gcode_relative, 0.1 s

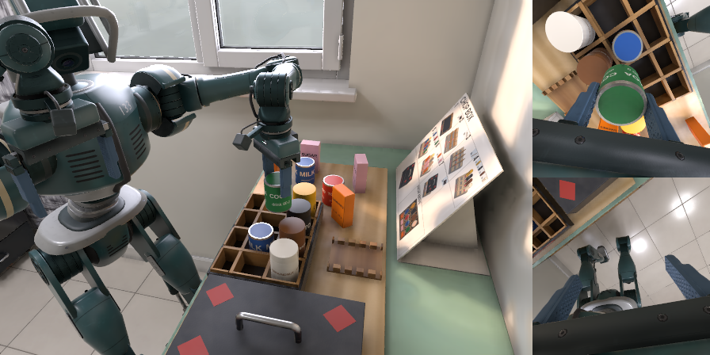R 313 -161 342, 0 0 -100, 0 -100 0, 110. L 431 182 200, 0 0 -100, -91 41 0, 57. Base. Camera 832 -353 638, -53 66 -53, 80 60 -5

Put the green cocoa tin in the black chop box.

T2 G91 G1 X1.9 Y-25.9 Z-1.4 A0.0 B0.0 C0.0 S46.9
